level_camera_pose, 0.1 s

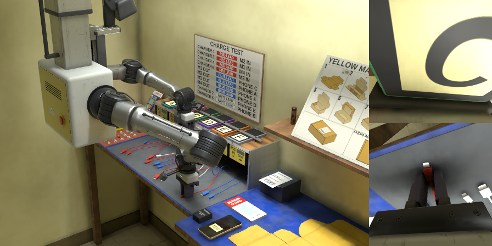R 8 1019 1676, 0 100 0, -49 0 87, 16. L -3 905 2025, 1 100 0, 59 0 -81, 18. Camera 1854, 0 39 92, 100 0 0
R502755669500600500451500587016 L499726756501600500559500419018

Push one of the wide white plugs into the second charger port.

R502755669500600500451500587000 L499726756501600500559500419030
